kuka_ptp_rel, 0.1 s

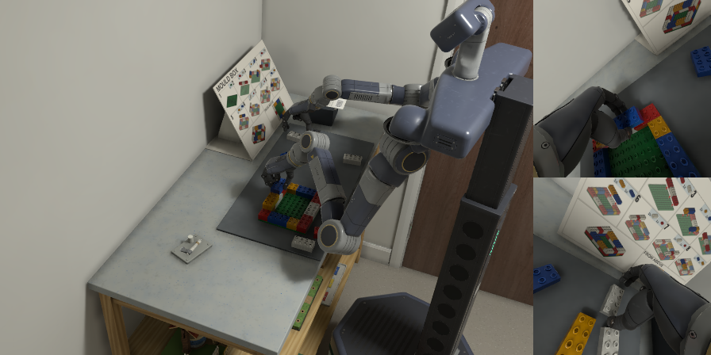R joints 36 54 -73 76 32 -62 31, 617 -166 50, 0 0 -100, 100 9 0, 71, tips 15 4 124, 24 90 126, 7 89 125, -9 40 66, -21 39 59. L joints 50 33 -78 108 7 -87 47, 483 163 68, 0 -1 -100, -98 -20 0, 26, tips 15 -26 124, 23 -66 125, 6 -66 125, -10 -42 56, -22 -42 51. Torso joints 603. Base. Camera -300 1441 1269, 43 -66 -62, -83 -56 3

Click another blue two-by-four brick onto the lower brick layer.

R: PTP_REL {A1 0.02, A2 0.01, A3 0.01, A4 0.07, A5 0.01, A6 -0.06, A7 0.01}
L: PTP_REL {A1 0.69, A2 -0.45, A3 -0.43, A4 -0.21, A5 -0.28, A6 0.63, A7 -0.33}
L: GRIP(10.8)
